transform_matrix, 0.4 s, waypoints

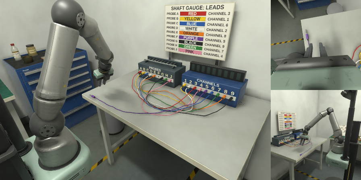R 443 244 107, 5 50 -87, 100 -9 1, 23. Base. Camera -68 -597 557, 60 64 -47, 70 -71 -7
matrix: 0.071 0.996 0.049 0.443 0.863 -0.086 0.497 0.244 0.499 0.007 -0.866 0.107; gripper: 0.023
base: 0.000 0.000 0.000

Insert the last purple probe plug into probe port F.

matrix: -0.020 1.000 -0.008 0.403 0.867 0.021 0.498 0.306 0.498 0.003 -0.867 0.084
